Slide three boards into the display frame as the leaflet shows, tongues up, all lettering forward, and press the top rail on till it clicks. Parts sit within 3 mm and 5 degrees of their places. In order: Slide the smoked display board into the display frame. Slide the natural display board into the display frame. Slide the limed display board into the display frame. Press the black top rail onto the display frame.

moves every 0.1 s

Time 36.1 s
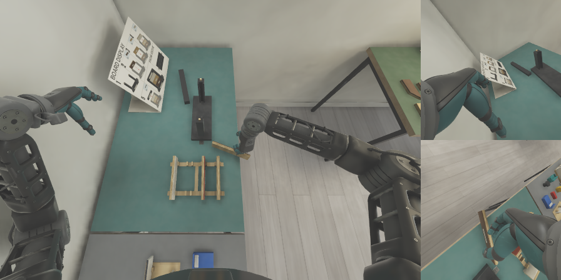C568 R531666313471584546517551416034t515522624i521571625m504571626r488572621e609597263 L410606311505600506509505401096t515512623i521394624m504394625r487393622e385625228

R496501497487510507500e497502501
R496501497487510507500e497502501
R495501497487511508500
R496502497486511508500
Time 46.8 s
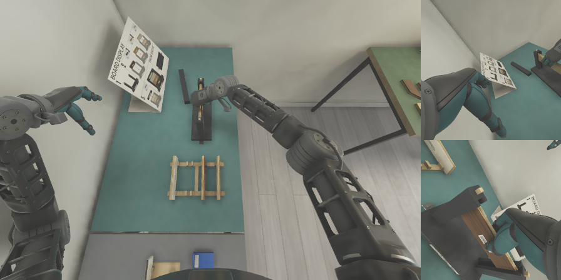C568 R487665359497592540401503484007t516535624i521558626m503556625r488554621e566601279 L410606311505600506509505401096t515512623i521394624m504394625r487393622e385625228

R500510500
Rm502488494
hold
hold
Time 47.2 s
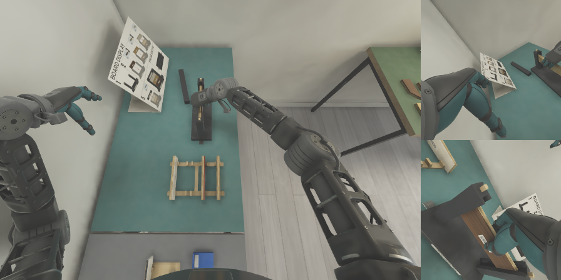C568 R486666359497591540401503484007t516535624i521558626m504556625r488554621e565602278 L410606311505600506509505401096t515512623i521394624m504394625r487393622e385625228

R500507500
R500515500
R500520499
R500520500
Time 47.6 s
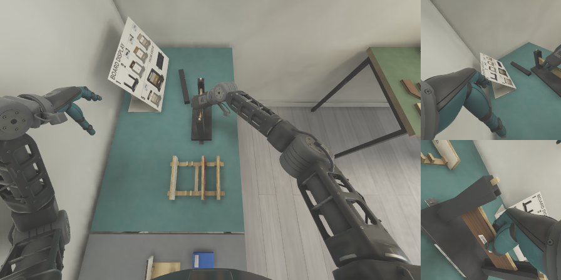C568 R486673359496592540401503484007t516535624i521558626m504556625r488554621e563604277 L410606311505600506509505401096t515512623i521394624m504394625r487393622e385625228

R500522499
R500522499
R500521499
R500520499
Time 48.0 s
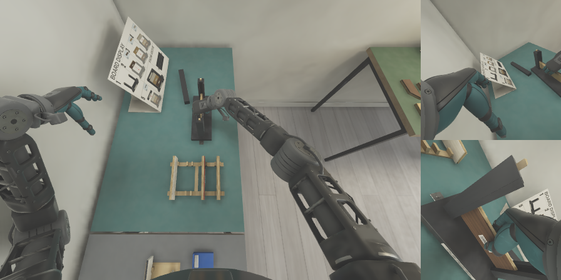C568 R486682359496591540401503484007t516535624i521558626m504556625r488554621e557608275 L410606311505600506509505401096t515512623i521394624m504394625r487393622e385625228

R500517499
R500512499
R500507499
hold
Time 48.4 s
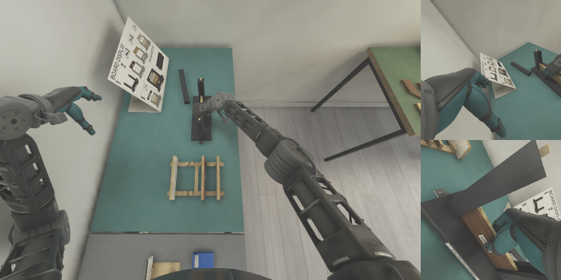C568 R486686359496591541401503484007t516534624i521558626m504556625r488554621e553609274 L410606311505600506509505401096t515512623i521394624m504394625r487393622e385625228

hold
hold
Rt500524491i499485494m501493497r500497499
Rt500501500i500499500m500499500r500499500
Rt500498500i500502500m500502500r500502500
